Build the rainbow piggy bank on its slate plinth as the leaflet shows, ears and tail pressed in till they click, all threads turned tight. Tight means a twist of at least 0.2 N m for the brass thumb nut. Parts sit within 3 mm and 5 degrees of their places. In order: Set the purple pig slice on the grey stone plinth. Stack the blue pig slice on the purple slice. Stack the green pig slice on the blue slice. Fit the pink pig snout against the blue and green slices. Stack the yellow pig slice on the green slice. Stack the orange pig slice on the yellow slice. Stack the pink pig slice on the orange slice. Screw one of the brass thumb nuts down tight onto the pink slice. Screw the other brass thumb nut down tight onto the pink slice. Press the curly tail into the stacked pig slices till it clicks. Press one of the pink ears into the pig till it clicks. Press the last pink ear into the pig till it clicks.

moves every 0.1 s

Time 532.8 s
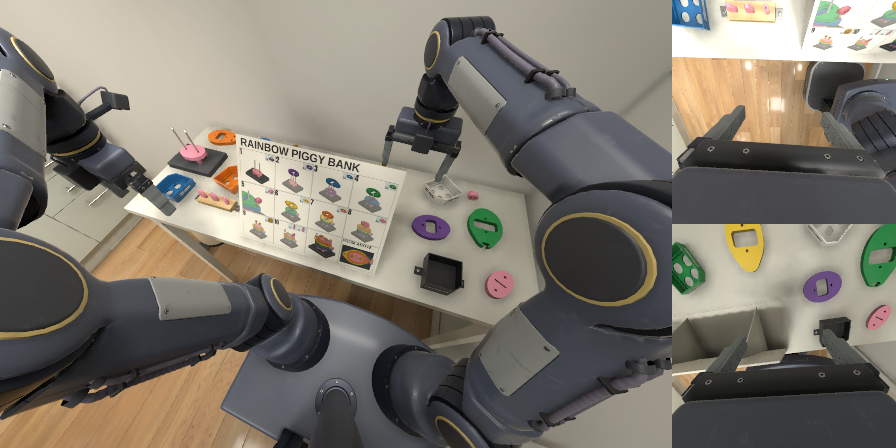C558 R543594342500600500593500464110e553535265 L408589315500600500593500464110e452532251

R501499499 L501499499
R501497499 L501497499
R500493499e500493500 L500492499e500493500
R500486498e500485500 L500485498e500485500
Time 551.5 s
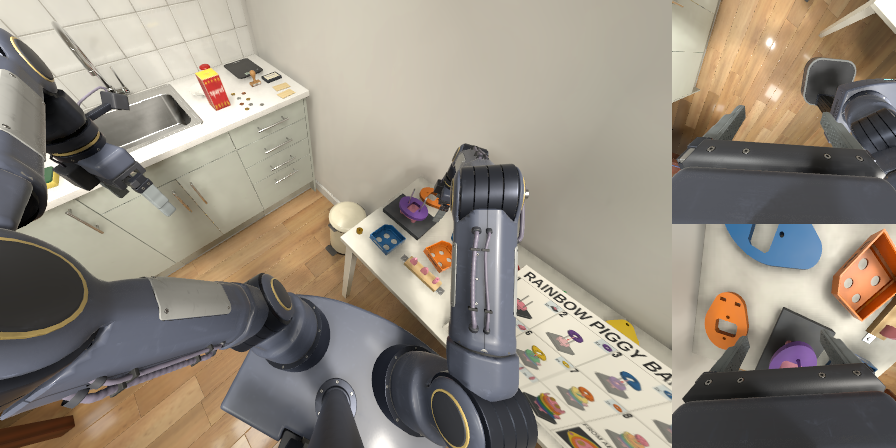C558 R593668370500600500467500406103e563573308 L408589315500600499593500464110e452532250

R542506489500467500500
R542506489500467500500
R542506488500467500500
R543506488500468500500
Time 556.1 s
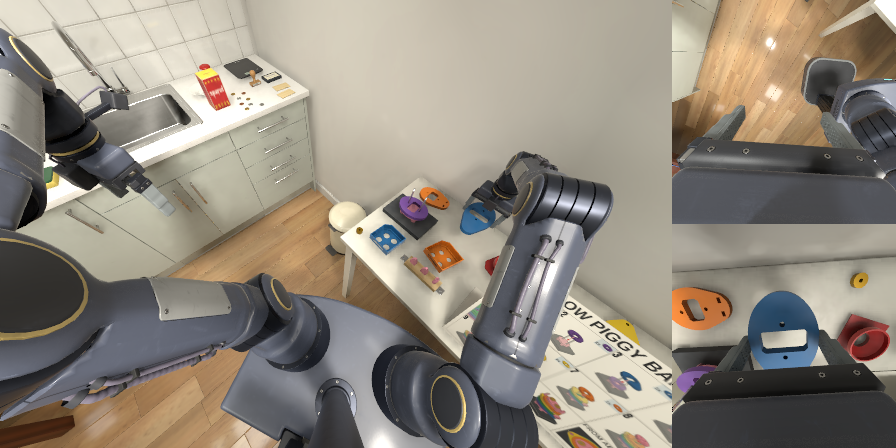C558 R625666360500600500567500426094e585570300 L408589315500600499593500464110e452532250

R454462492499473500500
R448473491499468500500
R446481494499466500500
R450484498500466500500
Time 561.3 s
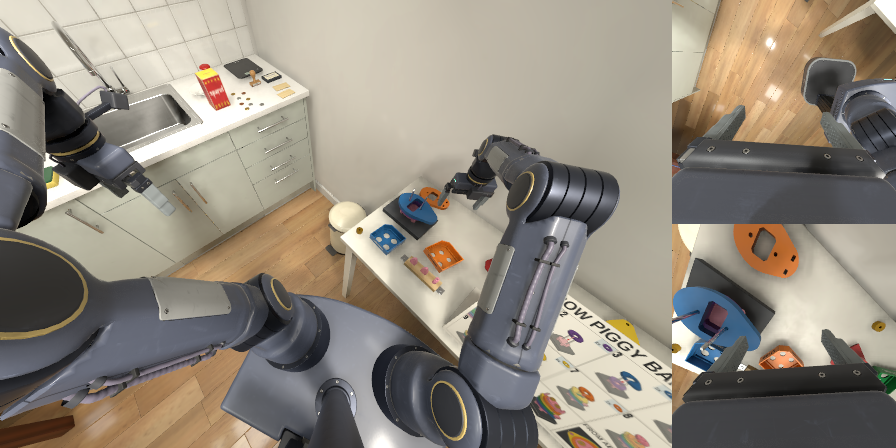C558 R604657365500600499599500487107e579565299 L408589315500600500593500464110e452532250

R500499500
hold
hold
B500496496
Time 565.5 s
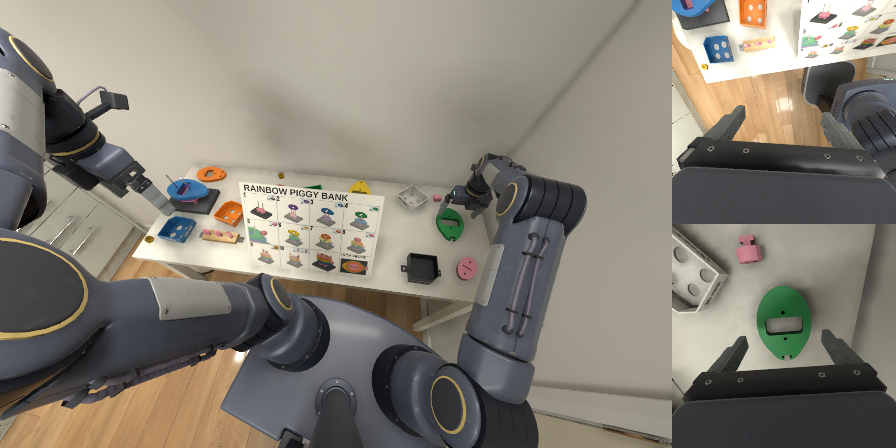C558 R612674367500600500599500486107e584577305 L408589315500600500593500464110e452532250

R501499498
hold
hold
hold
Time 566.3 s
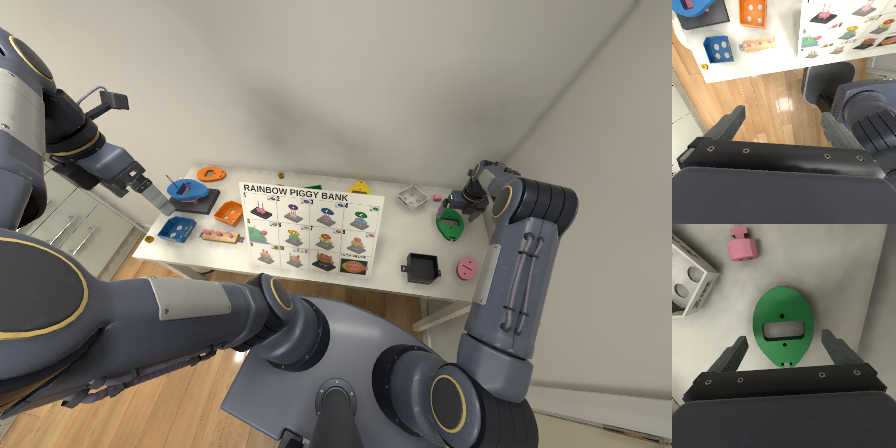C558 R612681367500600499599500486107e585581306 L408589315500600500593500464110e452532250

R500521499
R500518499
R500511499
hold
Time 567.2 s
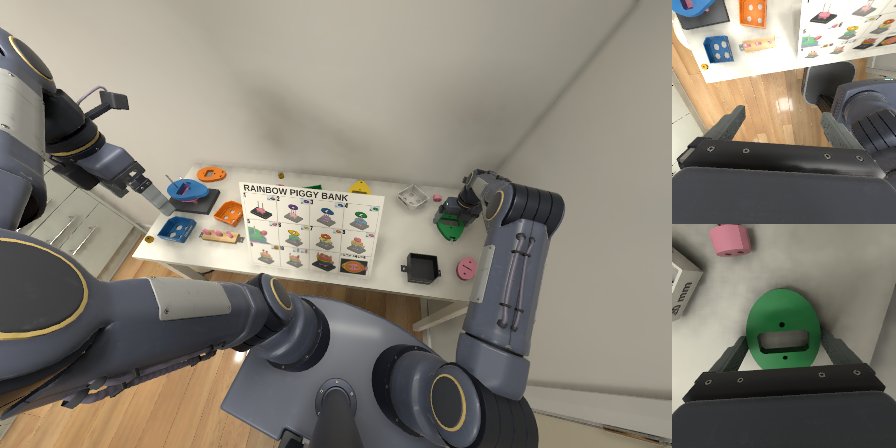C558 R612688367500600499599500486098e585586308 L408589315500600500593500464110e452532250

R500499499501500500460
R500499499501500500490
R500499499500500500490
R500500499500500500490
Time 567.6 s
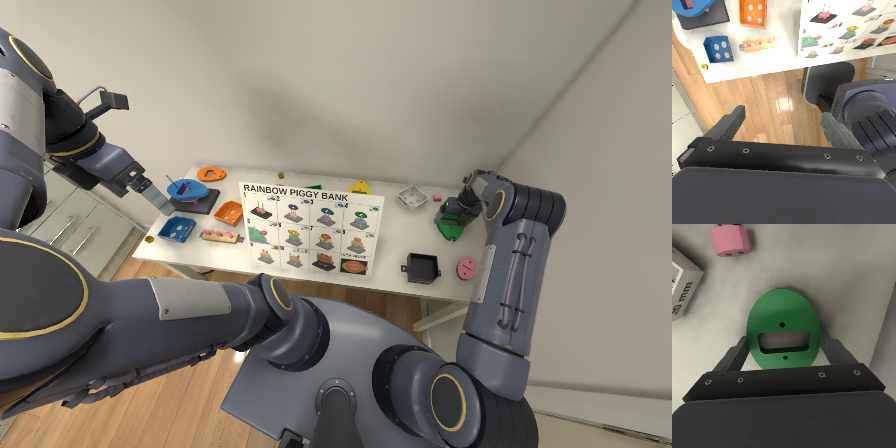C558 R612688367500600500599500486097e585585308 L408589315500600500593500464110e452532250

hold
hold
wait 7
R500479499500499500500
R501457499500496500500
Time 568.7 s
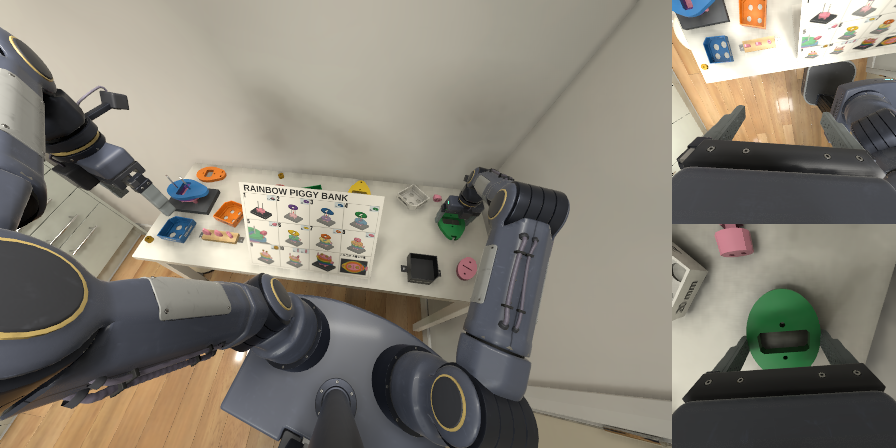C558 R612683367500600500599500487097e585584307 L408589315500600499593500464110e451532250

R501440499501489500500
R501439498500482500500
R503447498500474500500
R503461498499469500500
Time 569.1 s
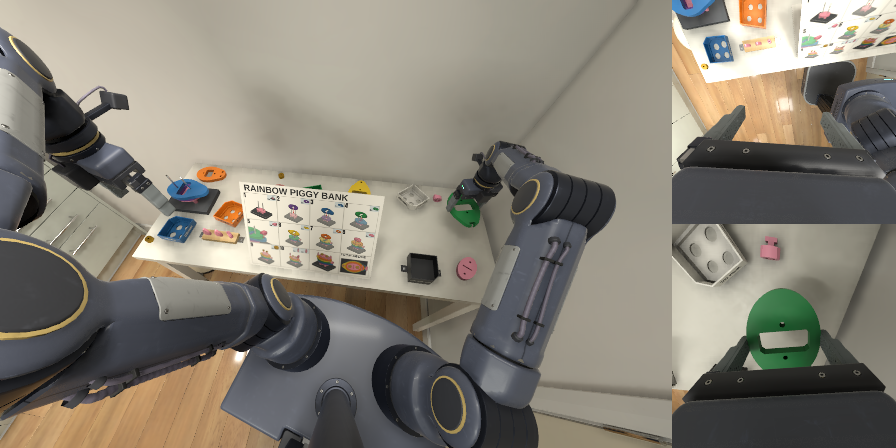C558 R613661367500600500599500517097e586571301 L408589315500600500593500464110e452532250

R504473498500466500500
R503482498500466500500
R503494498500470500500
R503505498500476500500
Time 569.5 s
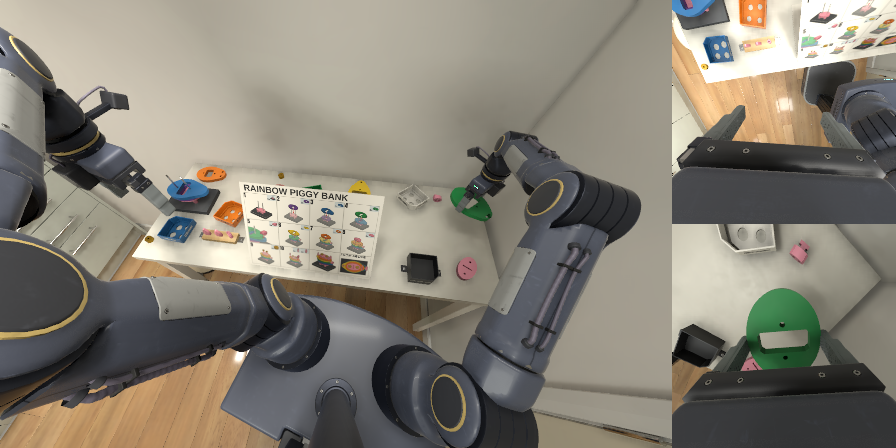C558 R614655367500600500583500556097e589569298 L408589315500600500593500464110e452532250

R502507498500486500500
hold
hold
hold
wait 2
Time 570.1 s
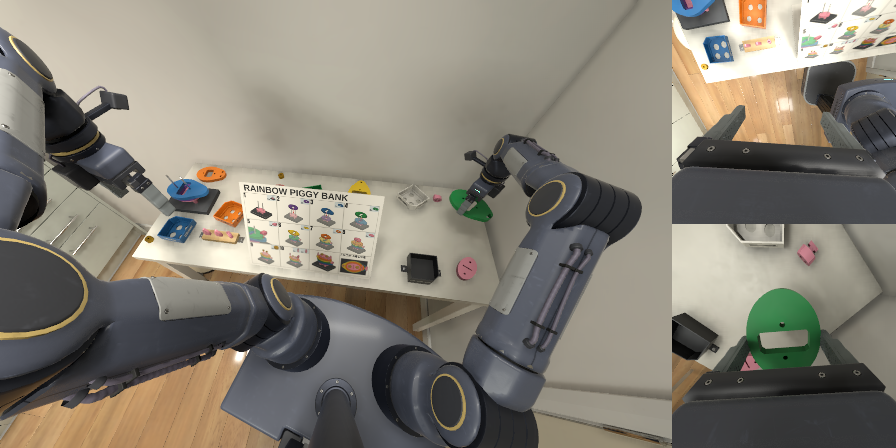C558 R614657366500600500576500565097e590569297 L408589315500600500593500464110e452532250

B500504503
B500512510
B499521518
B498529525
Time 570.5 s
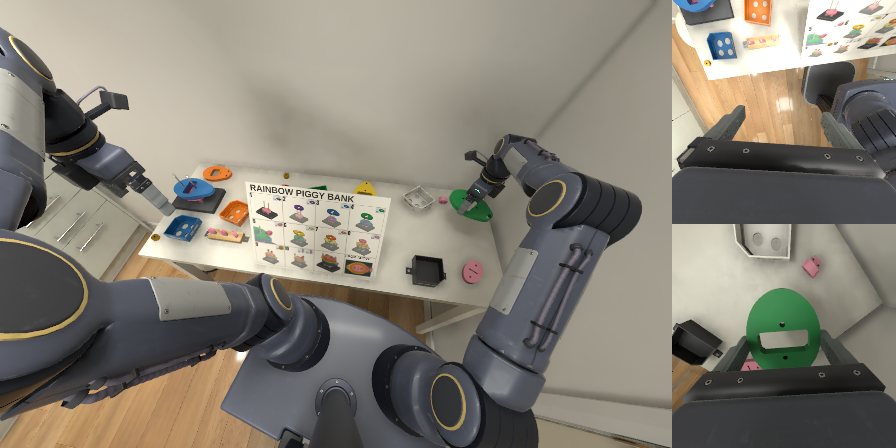C558 R614657366500600500576500565097e589569298 L408589315499600500593501464110e451532250

R497498500 B497537531
B497545538
B496552544
B496558549
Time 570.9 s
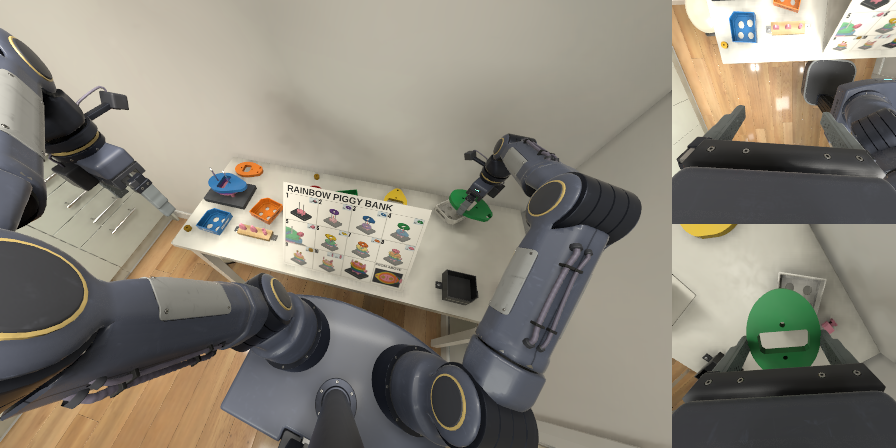C558 R614657366500600500576500565097e589569297 L408589315499600500593500464110e451532250

B495563553
B494567557
B494570561
B494571561
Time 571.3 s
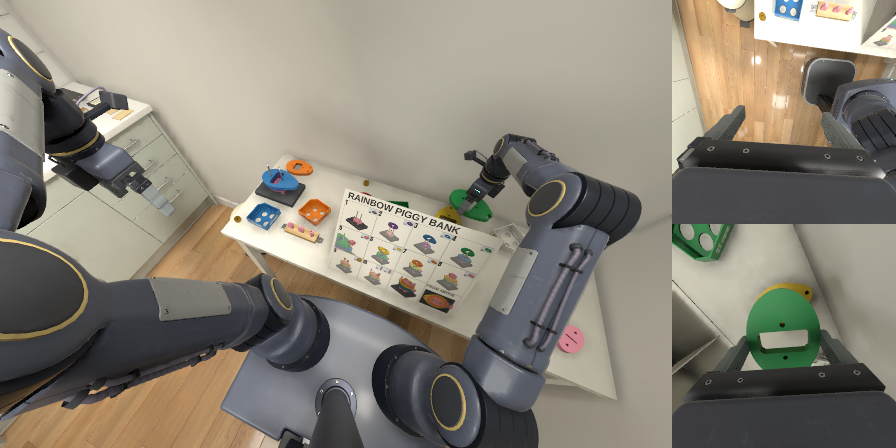C558 R614657366500600500576500565097e584569300 L408589315499600500593500464110e448532250

B494573562
B493572561
B494571561
B494568558
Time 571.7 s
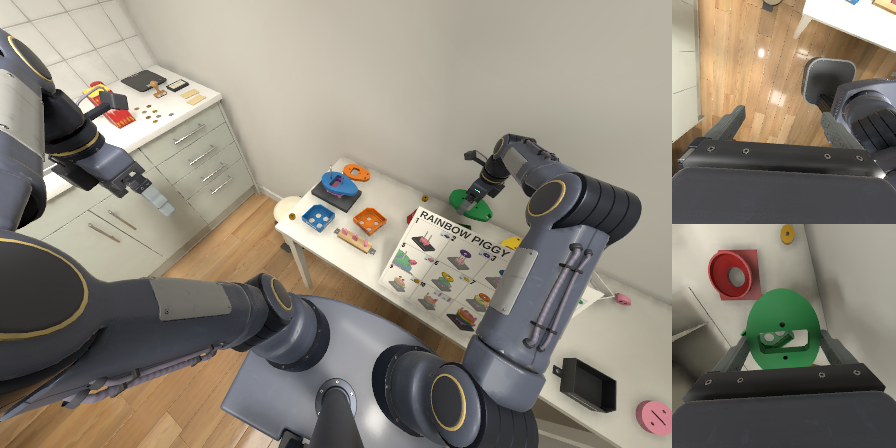C558 R614657366500600500576500565097e585569300 L408589315500600499593500464110e448532250

B495565555
B495560552
B495557549
B496550543
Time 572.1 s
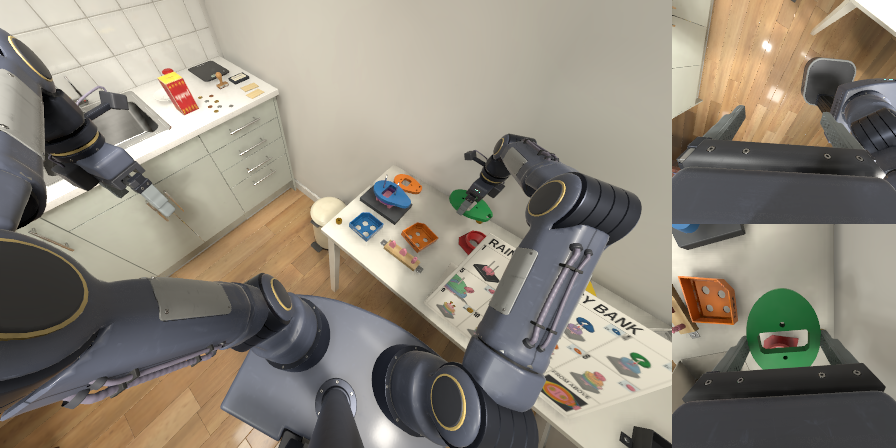C558 R614657366500600500576500565097e590569297 L408589315500600499593500464110e452532250

B497543536
B498536530
B499527523
B499518516
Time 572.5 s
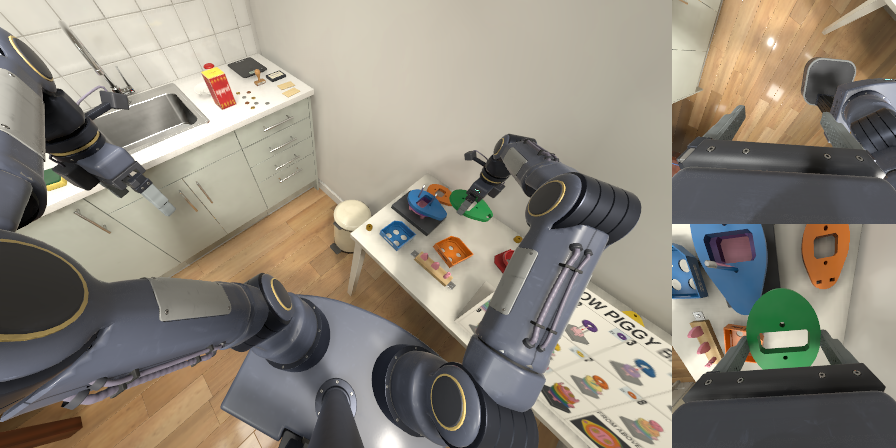C558 R615657366500600500576500565097e591569297 L408589315500600499593500464110e453532250

B499509509
hold
hold
hold
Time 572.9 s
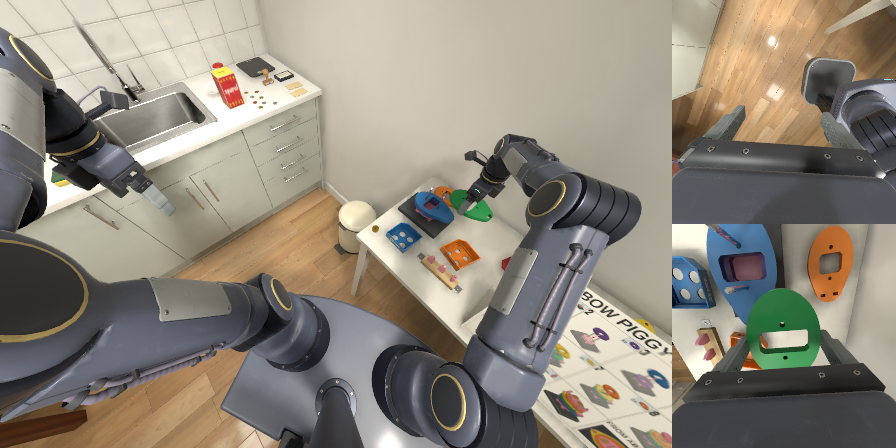C558 R614657366500600500576500565097e590569298 L408589315500600500593500464110e452532250

hold
hold
hold
hold
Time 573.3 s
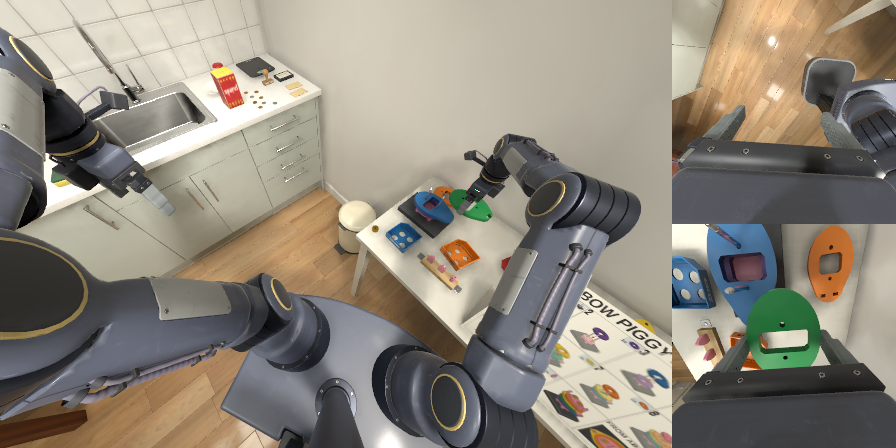C558 R614657366500600500576500565097e590569298 L408589315500600499593500464110e452532250

R494486501
R486473504
R474466510
R464470514
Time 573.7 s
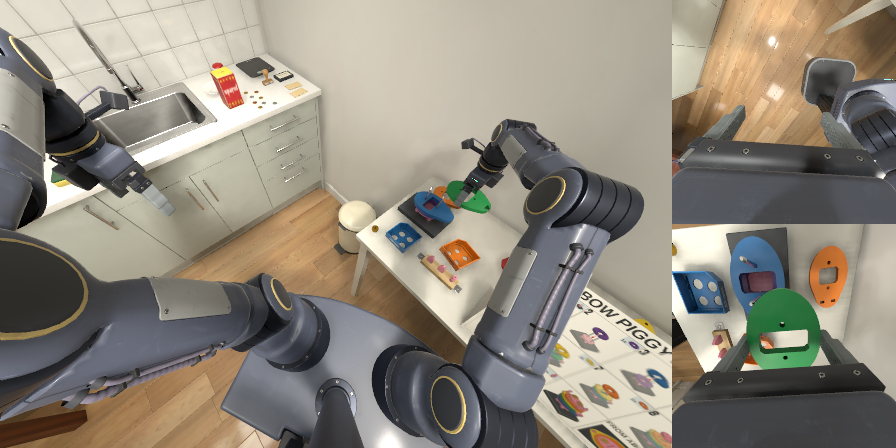C558 R609648369500600500576500565097e586566297 L408589315500600500593500464110e452532250

R457477516
R456484516500501500500
R465497513
R475507509
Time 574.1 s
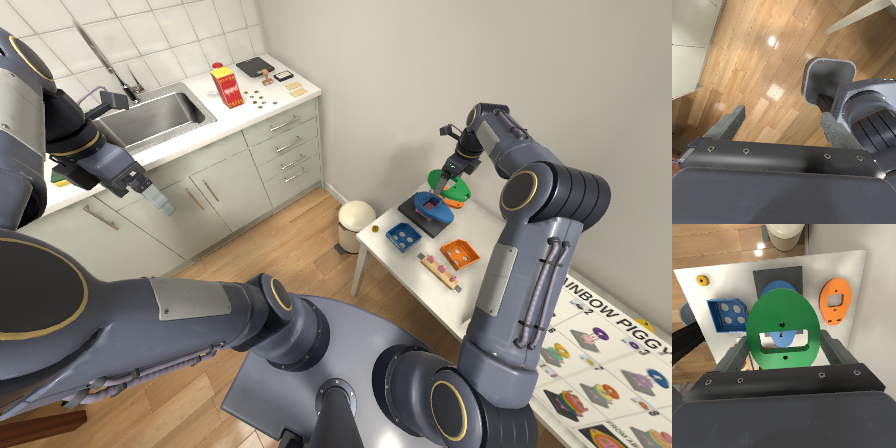C558 R591643376501600500576500565097e578566300 L408589315500600500593500464110e452532250

R489509504
R497502500
hold
hold
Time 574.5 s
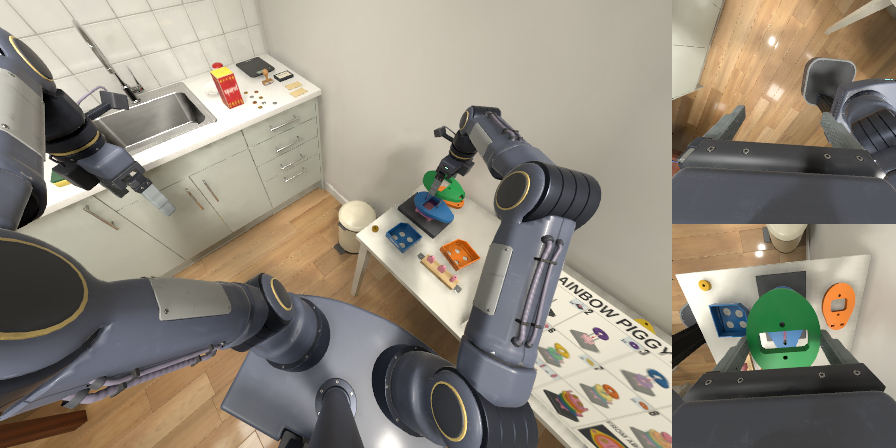C558 R589644376500600500576500565097e576567301 L408589315500600500593500464110e452532250

R500509499
R500517498
R500518498
R500514498
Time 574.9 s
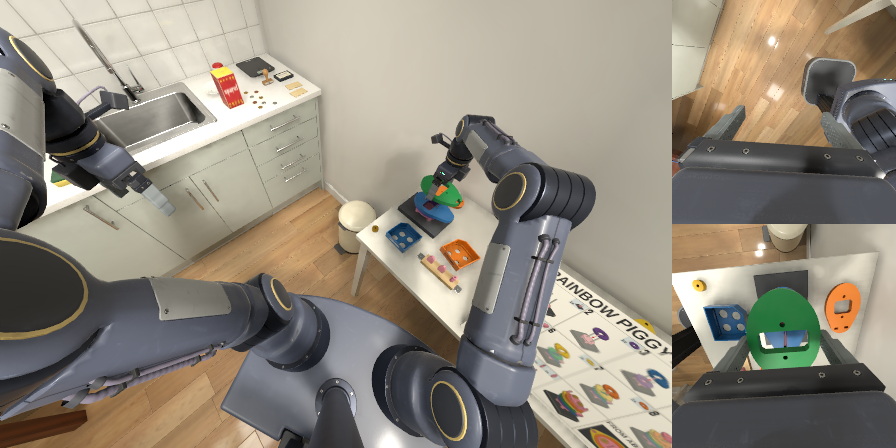C558 R589650376500600500576500565097e577568302 L408589315500600499593500464110e452532250

R500517499
R501524499
R500530499
R500530499
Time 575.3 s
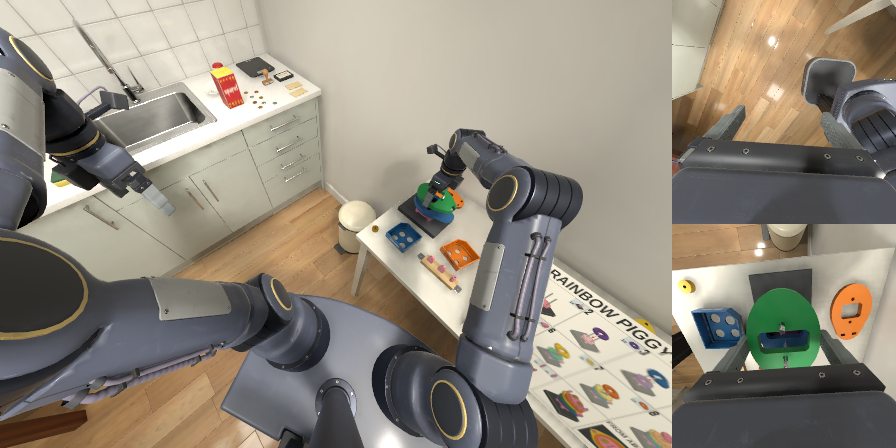C558 R589660376500600500576500565097e577572304 L408589315500600500593500464110e452532250

R500524499
R501516499
R500507498
R500502498
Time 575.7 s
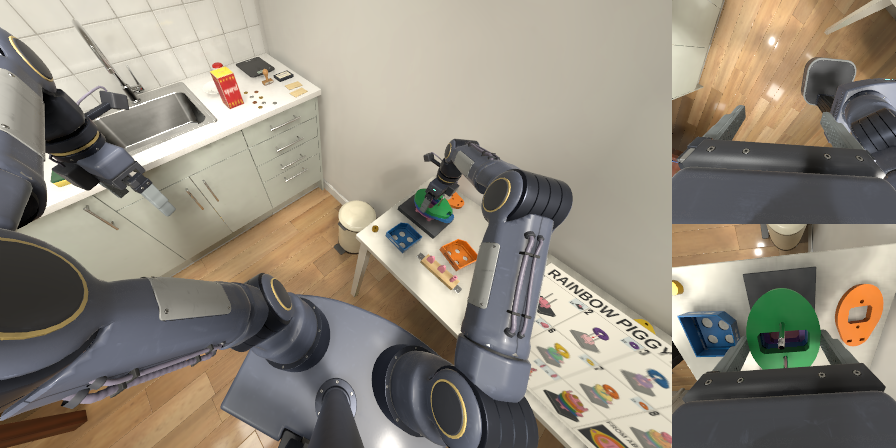C558 R589667376500600500576500565097e578575306 L408589315500600500593500464110e452532250

hold
hold
R500500499500499500510
R500500499500499500509
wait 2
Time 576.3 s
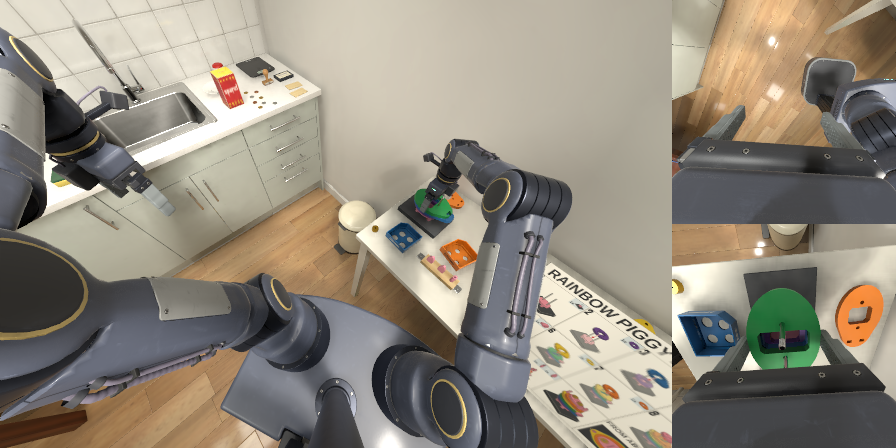C558 R589667376500600500576500565097e578575306 L408589315500600500593500464110e452532250

hold
hold
hold
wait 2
R501482496500506500500
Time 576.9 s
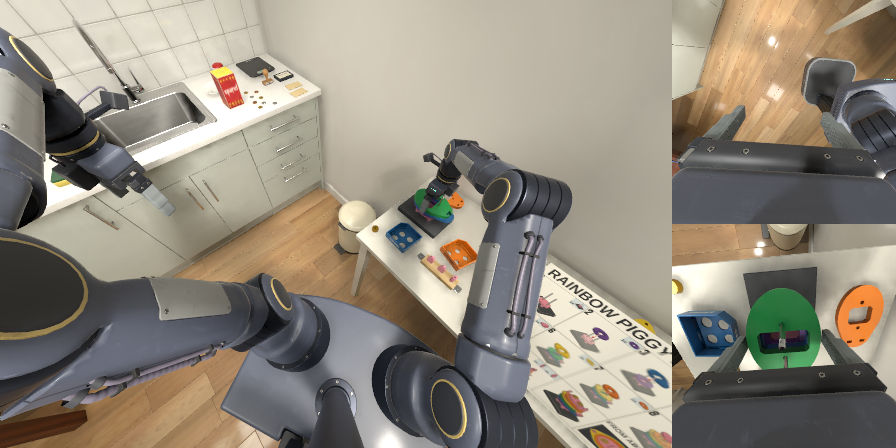C558 R589667376500600500576500565106e578575306 L408589315500600499593500464110e452532250

R502466493500512500460
R503465490501521500460
R504477486500528501460
R505488484500532501500
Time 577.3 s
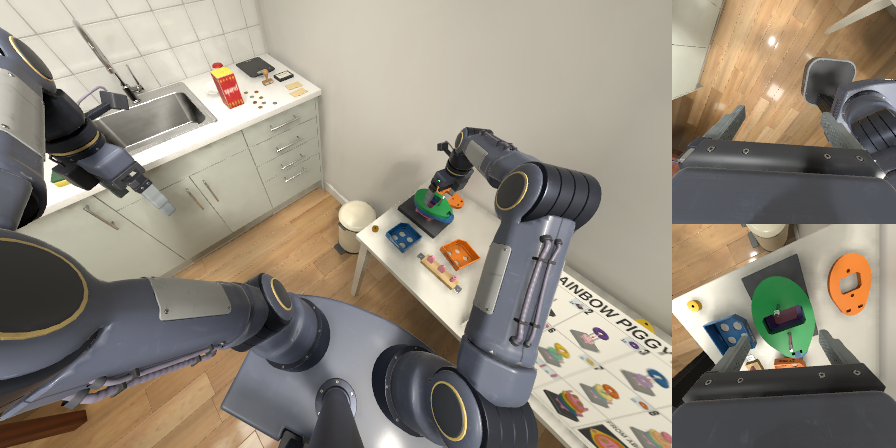C558 R590655372500600500593500536092e577567301 L408589315500600500593500464110e452532250

R505495484500532500460
R505499485500532500460
R504502485500533500472e491492496
R505504484499533500500e491493497
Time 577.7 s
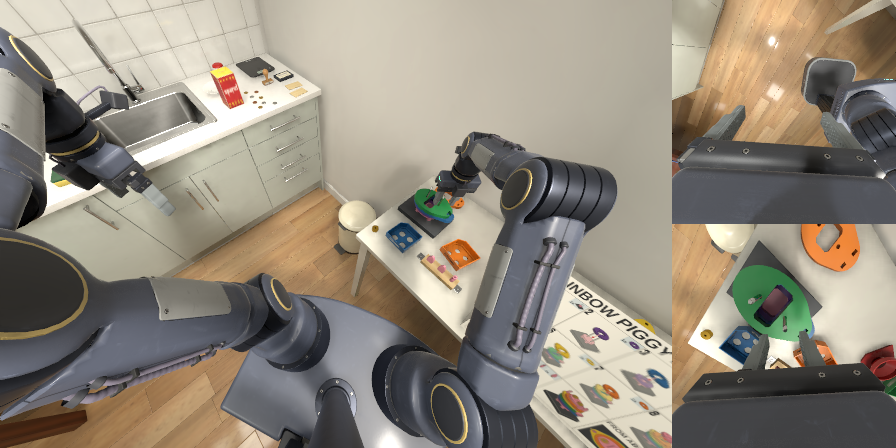C558 R592655366500600500599500489043e574562298 L408589315500600499593500464110e452532250

R504505485500530500500e493494497
R503503490500519500500e497496498
R501501495500507500500e499499500
Re500500501
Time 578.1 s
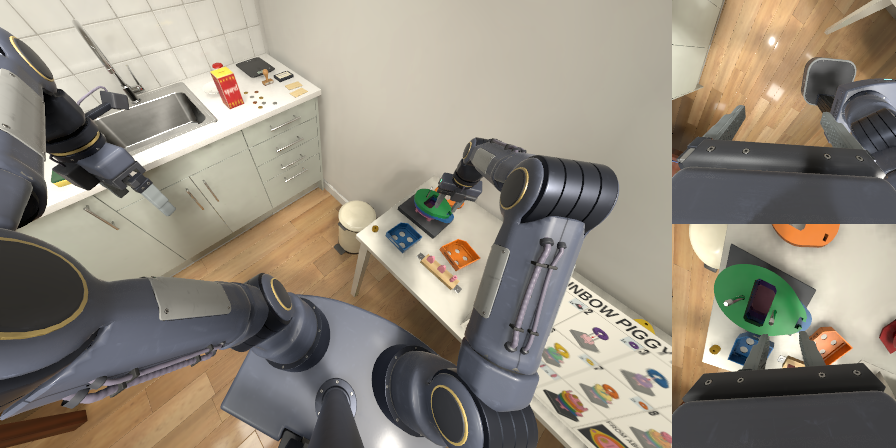C558 R593657363500600500594500467043e573560297 L408589315500600500593500464110e452532250

hold
R500499499500500500500
B500496498
B499490495
B499482491
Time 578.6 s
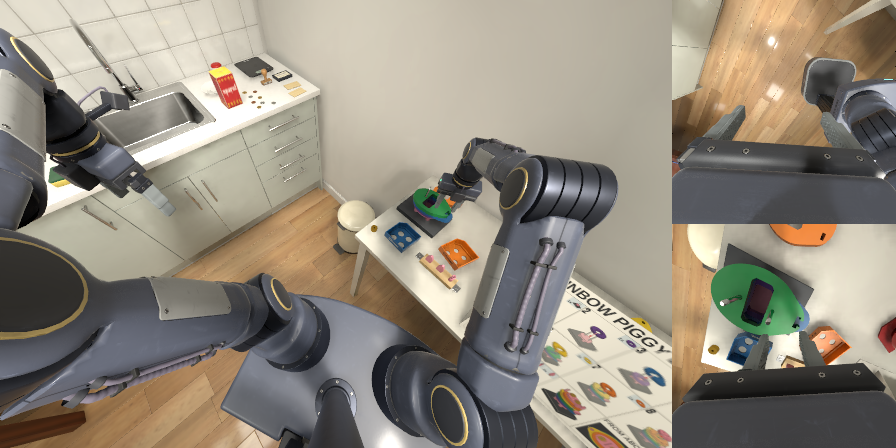C558 R593657363500600500594500467043e573560297 L408589315500600499593500464110e452532250

B498474488
B498466484
B497459480
B496453477
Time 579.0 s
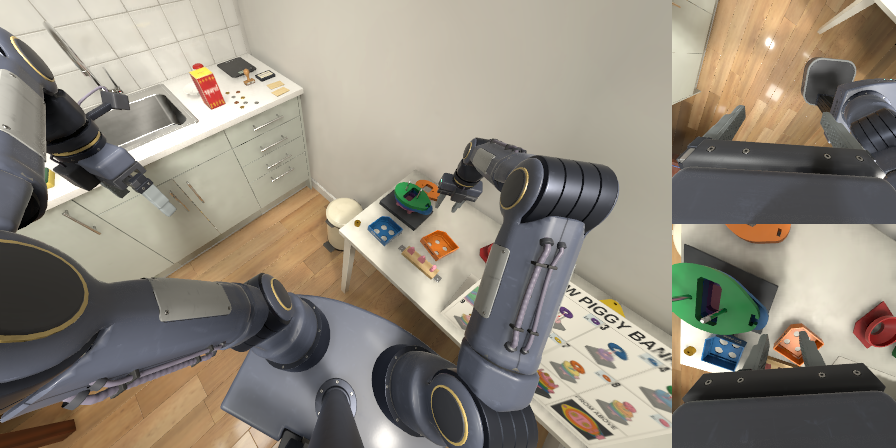C558 R593657363500600500594500467043e576560295 L408589315500600500593500464110e454532249

B496447474
B495442472
B495438470
B494434468
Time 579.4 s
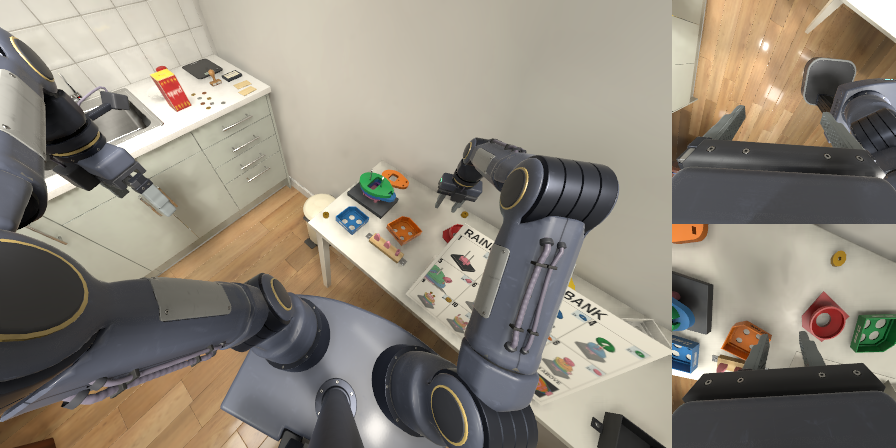C558 R593657363500600500594500467043e577560295 L408589315500600499593500464110e455532249

B494430466
B494428465
B494426464
B493425463
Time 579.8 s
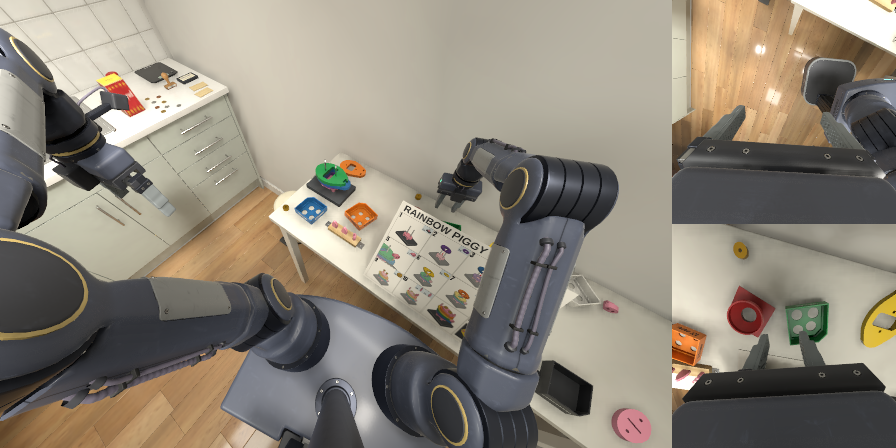C558 R593657363500600500594500467043e573560297 L408589315500600499593500464110e452532250

B493427464
B493427464
B493427465
B494430466
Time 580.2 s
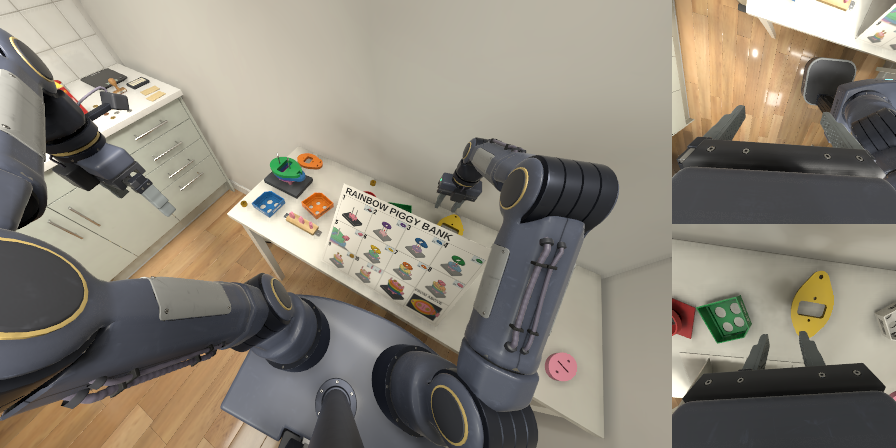C558 R593657363500600500594500467043e573560297 L408589315500600499593500464110e452532250

B495435468
B495440471
B495445473
B496451476
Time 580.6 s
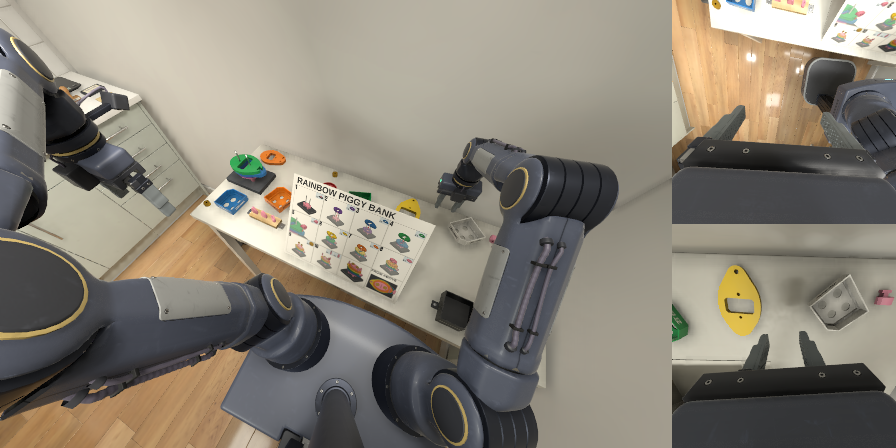C558 R593657363500600500594500467043e572560297 L408589315499600500593500464110e451532250

R499499499500500500500 B497455478
B497461481
B498469485
B498477489
